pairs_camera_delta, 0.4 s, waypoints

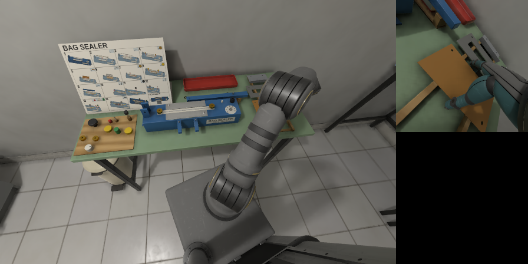R 369 -114 766, 3 67 74, -21 -72 66, 81, tips 15 10 107, 22 118 84, 3 111 91. Base. Head -25 57. Camera 1374, 0 -54 -84

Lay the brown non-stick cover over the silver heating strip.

grip=-9 thumb thumb_x=+3 thumb_y=+13 thumb_z=+0 index index_x=+0 index_y=+0 index_z=+0 middle middle_x=+0 middle_y=+0 middle_z=+0 | base forward=+0 left=+0 turn_left=+0.0
